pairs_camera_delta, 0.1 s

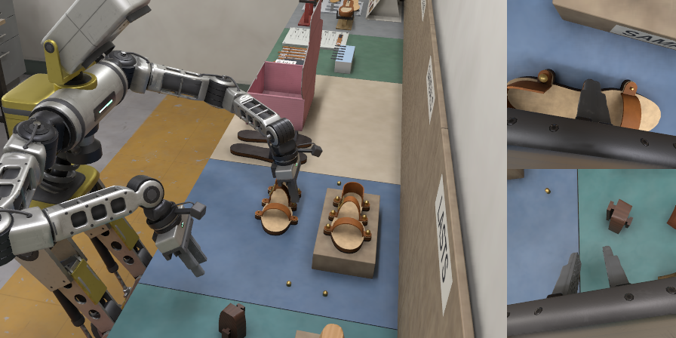R -116 203 1247, 48 76 44, -5 52 -85, 33. L 116 80 1634, 22 86 47, -22 51 -83, 0. Base. Camera 965, 2 -85 -53

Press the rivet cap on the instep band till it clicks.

R: position x=+0 y=-1 z=+0 | L: position x=+7 y=-20 z=-5 rotation rx=-0.2 ry=+0.4 rz=-0.6
